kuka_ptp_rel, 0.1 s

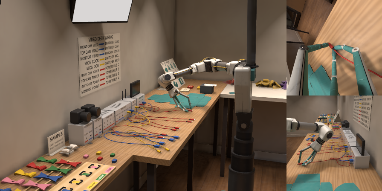R joints 91 49 -103 89 111 -109 35, 448 -348 17, -63 -8 -77, 76 9 -64, 16, tips 0 -29 200, 6 3 199, -6 3 200. Torso joints 339. Base. Camera -155 2176 717, 35 -91 -22, -93 -36 0

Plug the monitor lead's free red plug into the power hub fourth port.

GRIP(11.1)
SET_thumb({thumb_x 0.0, thumb_y 2.2, thumb_z 0.0})
